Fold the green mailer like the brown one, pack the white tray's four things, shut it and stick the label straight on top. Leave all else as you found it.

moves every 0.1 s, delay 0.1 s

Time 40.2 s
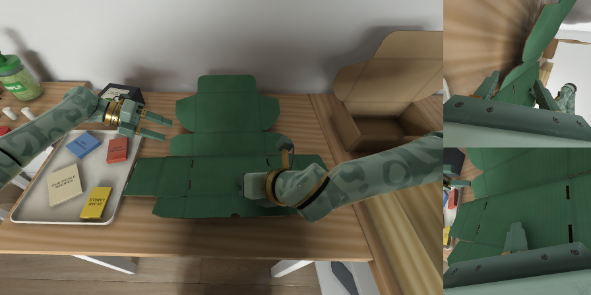C552 R514613314456569558590532529000e607557291 L461606354588547502547412490070e396569283 E500552

R500514497513500500500e496524492 L500499499
R500512498e496510498
R500508500
hold
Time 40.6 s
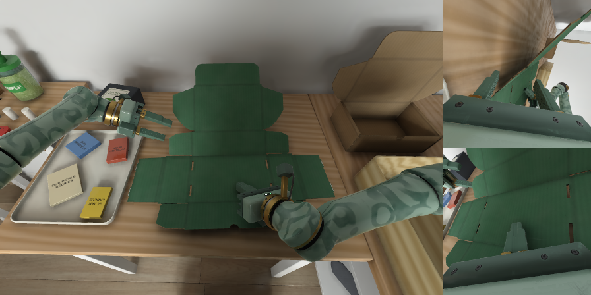C552 R514617313456558568590528535000e606563289 L461606354588547502547412489070e396569284 E500552

hold
hold
R501509500 L507500500502500496500
R501511500 L515500499503500491500e510519496
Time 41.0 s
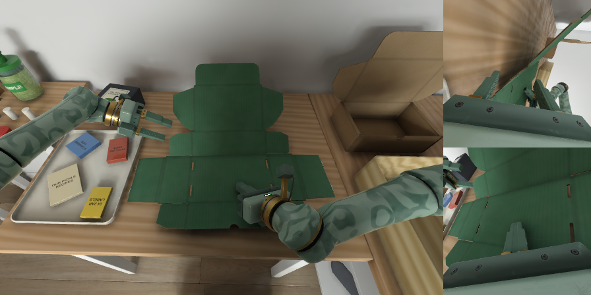C552 R513617314455557569589528535000e606564289 L462606354589545502545412488070e397570283 E500552

L525500499502501489500e519525498
R502512500 L531500500501502489500e524523502
L533499501501503491500e527519504
L531498500501503492500e525515505
